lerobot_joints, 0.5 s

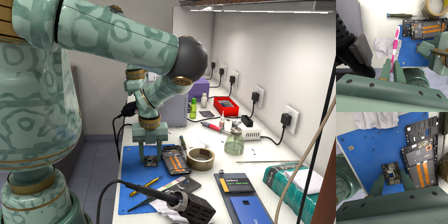R joints 81 9 -122 96 -131 70 2, 356 -25 778, 2 -1 -100, 97 -24 2, 44. L joints 91 37 -114 125 86 -81 91, 366 125 892, 12 -5 -99, -44 -90 -1, 10. Torso joints 357. Base. Camera 150 -737 1234, 32 87 -37, 94 -34 2
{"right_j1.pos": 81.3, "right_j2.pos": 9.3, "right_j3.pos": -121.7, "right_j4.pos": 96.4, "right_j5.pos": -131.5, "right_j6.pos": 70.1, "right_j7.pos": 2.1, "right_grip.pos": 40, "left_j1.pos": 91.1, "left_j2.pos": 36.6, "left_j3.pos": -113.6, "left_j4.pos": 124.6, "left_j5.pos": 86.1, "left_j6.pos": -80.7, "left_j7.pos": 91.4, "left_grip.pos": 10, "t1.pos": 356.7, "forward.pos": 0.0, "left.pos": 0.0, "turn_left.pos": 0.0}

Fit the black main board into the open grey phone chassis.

{"right_j1.pos": 81.3, "right_j2.pos": 10.6, "right_j3.pos": -115.7, "right_j4.pos": 95.2, "right_j5.pos": -130.7, "right_j6.pos": 75.7, "right_j7.pos": 17.2, "right_grip.pos": 34, "left_j1.pos": 91.1, "left_j2.pos": 36.6, "left_j3.pos": -113.6, "left_j4.pos": 124.6, "left_j5.pos": 86.1, "left_j6.pos": -80.7, "left_j7.pos": 91.5, "left_grip.pos": 0, "t1.pos": 356.8, "forward.pos": 0.1, "left.pos": 0.0, "turn_left.pos": 0.0}
